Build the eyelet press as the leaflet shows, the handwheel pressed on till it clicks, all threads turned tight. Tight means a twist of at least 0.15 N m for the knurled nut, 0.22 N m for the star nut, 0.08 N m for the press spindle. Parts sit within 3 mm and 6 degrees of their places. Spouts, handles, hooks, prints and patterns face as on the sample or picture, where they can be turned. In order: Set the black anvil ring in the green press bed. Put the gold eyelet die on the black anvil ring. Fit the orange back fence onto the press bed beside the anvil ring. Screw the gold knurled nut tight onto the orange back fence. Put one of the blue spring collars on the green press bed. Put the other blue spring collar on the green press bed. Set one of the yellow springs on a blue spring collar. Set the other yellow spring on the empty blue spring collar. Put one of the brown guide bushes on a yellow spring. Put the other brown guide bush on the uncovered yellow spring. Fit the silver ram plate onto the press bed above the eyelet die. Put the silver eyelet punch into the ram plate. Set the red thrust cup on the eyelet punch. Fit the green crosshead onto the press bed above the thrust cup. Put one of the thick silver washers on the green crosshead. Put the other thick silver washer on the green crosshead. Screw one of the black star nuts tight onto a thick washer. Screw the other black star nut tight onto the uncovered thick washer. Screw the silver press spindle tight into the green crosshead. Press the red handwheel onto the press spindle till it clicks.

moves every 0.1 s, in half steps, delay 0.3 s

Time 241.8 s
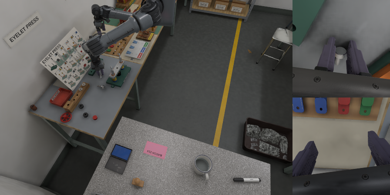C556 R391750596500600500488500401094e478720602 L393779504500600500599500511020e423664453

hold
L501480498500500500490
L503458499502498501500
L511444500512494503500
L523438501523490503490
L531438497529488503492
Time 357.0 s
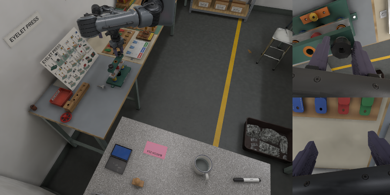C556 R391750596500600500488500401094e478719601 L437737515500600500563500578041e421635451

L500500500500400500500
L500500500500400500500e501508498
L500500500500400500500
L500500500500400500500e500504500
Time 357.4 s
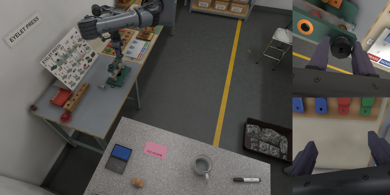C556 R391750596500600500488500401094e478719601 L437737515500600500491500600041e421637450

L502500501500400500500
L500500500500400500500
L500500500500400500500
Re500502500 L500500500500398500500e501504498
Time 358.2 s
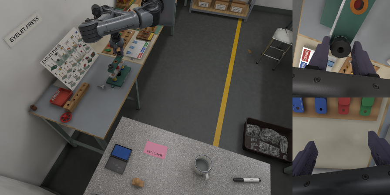C556 R391750596500600500488500401094e478719601 L437737515500600500400500496041e422640449

L500500500
hold
hold
L498500499500500500491
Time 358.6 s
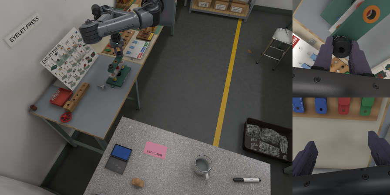C556 R391750596500600500488500401094e478719601 L437737515500600501403500477031e422641449

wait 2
L498500499499542502500
L498500499499586502500e497490507
L498500499500600500500
L498500499500600500500
L498500499500600500504e498486506
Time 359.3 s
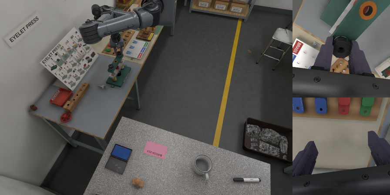C556 R391750596500600500488500401094e478719601 L437737515500600500400500509031e422640449

L498500499500600500500
L498500499499602502500
L497500501499602502500
L497500501500600500500e498490506
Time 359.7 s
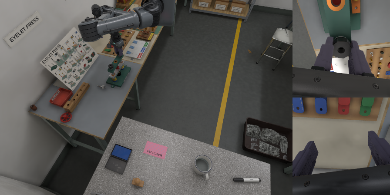C556 R391750596500600500488500401094e478720601 L437737515500600500434500575030e421638450

L497500501500600500500
L497500501500600500500
L497500501502600501500e500492504
L497500501502600501500
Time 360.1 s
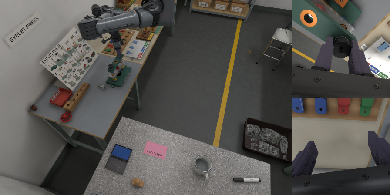C556 R391750596500600500488500401094e478720601 L437737515500600500506500600030e421636451

L497500501500602500500
L497500501500602500500e498488506
L497500501502600501500
L497500501500600500500
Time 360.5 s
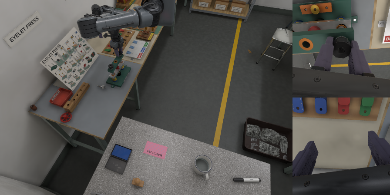C556 R391750596500600500488500401094e478719601 L437737515500600500574500568030e421635452

L497500501500600500500e499488504
L499500502502600501500
L499500502500600500500
L499500502500602500500e499488504
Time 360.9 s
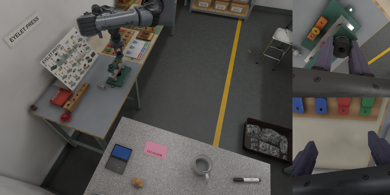C556 R391750596500600500488500401094e478719601 L437737515500600500600500498030e420632453

L499500502500602500500
L499500502500600500500
L499500502500594500511e499488502
L499500502500570500500
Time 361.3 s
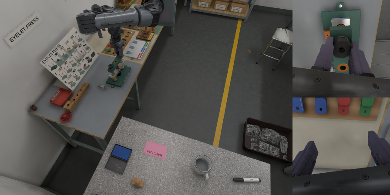C556 R391750596500600500488500401094e478719601 L437737515500600500570500428030e420630454

L499500502500534500500
L499500502500476500500
L500500500500424500500
L501500498500402500500e501508492
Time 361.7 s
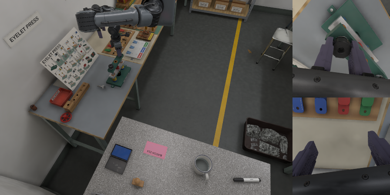C556 R391750596500600500488500401094e478719601 L437737515500600500526500403036e420629455

L501502498500400500500
L500500500500400500500
L500500500500400500500e500504494
L500500500500398500500
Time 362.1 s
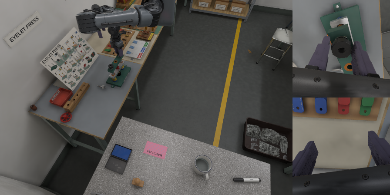C556 R391750596500600500488500401094e478719601 L437737515500600500580500440041e420631454

L500500500500398500500
L500500500500400500500
L500500500500400500500e501504498
L500500500500400500500
